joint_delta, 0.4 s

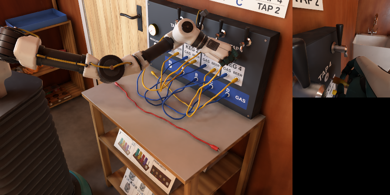R joints 49 53 50 -9 -64 97, 469 -828 250, 50 -38 -78, -41 -89 18, 2, tips 17 34 106, 19 57 108, 7 45 62, -10 43 56, -22 42 51. Torso joints 296. Base. Camera -508 -947 754, 73 37 -58, 42 -90 -4

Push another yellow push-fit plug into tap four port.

R494502507504497502498t502517491i503483489m500500500r500500500l500500500
